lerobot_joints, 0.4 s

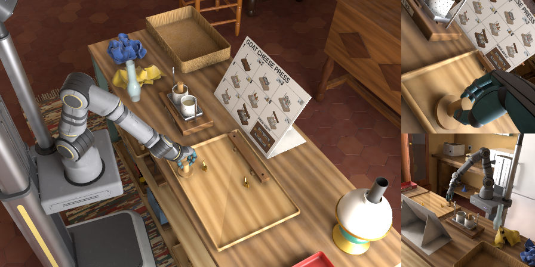R joints 45 9 17 131 60 28 -100, 409 -97 856, 0 0 -100, 94 33 0, 18, tips 13 22 104, 18 53 105, 4 53 105. Torso joints 480. Camera 149 -1021 2084, 22 63 -74, 95 -32 1
{"j1.pos": 45.1, "j2.pos": 9.1, "j3.pos": 16.8, "j4.pos": 130.9, "j5.pos": 60.3, "j6.pos": 27.9, "j7.pos": -100.2, "grip.pos": 22, "thumb_x.pos": 12.7, "thumb_y.pos": 22.1, "thumb_z.pos": 104.3, "index_x.pos": 17.8, "index_y.pos": 52.7, "index_z.pos": 105.0, "middle_x.pos": 3.6, "middle_y.pos": 52.9, "middle_z.pos": 105.2, "t1.pos": 480.0}

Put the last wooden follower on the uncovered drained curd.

{"j1.pos": 44.8, "j2.pos": 7.4, "j3.pos": 16.4, "j4.pos": 130.7, "j5.pos": 58.3, "j6.pos": 29.1, "j7.pos": -97.5, "grip.pos": 3, "thumb_x.pos": 13.8, "thumb_y.pos": 33.8, "thumb_z.pos": 101.1, "index_x.pos": 17.1, "index_y.pos": 46.5, "index_z.pos": 103.0, "middle_x.pos": 3.5, "middle_y.pos": 48.9, "middle_z.pos": 103.3, "t1.pos": 480.1}
